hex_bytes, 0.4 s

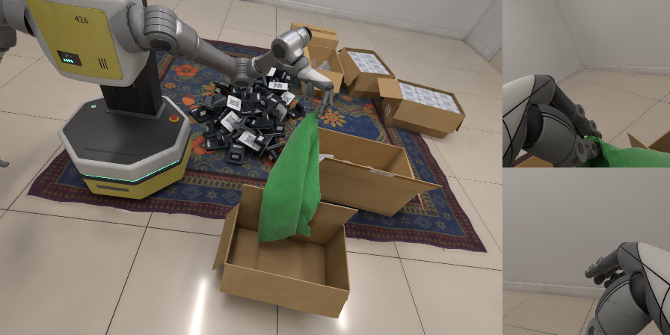R -583 539 368, 69 65 -32, -10 -35 -93, 104, tips 9 -10 133, 25 112 135, 7 113 135, -11 113 131. L 285 461 655, 22 90 -37, -86 35 36, 0, tips 17 -41 135, 26 -55 136, 6 -54 136, -11 -51 132. Camera 1071, 10 75 65, 99 -14 0

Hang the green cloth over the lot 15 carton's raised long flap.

7FF8007FF80080080000080080080080080080080080080080080080053AA08B1C7BD787716FFF800800800800800800800800800800800800
